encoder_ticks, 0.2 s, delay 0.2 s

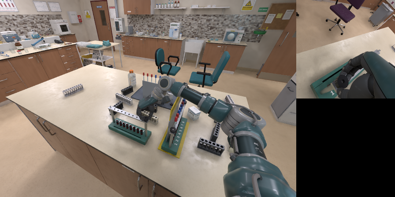R joints 63 62 -58 87 105 -72 -45, 551 -260 189, -6 3 -100, 44 90 1, 19, tips 15 29 125, 24 64 126, 7 61 125, -10 43 56, -22 42 51. Torso joints 898. Base. Head -29 35. Camera 132 -47 656, 71 -39 -58, -48 -88 0
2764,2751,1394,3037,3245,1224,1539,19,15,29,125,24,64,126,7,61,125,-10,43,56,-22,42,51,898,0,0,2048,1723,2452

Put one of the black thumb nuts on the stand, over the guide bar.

2741,2845,1362,3258,2909,1392,2214,4,17,40,122,22,54,123,7,58,124,-10,43,55,-21,42,51,898,0,0,2048,1724,2450
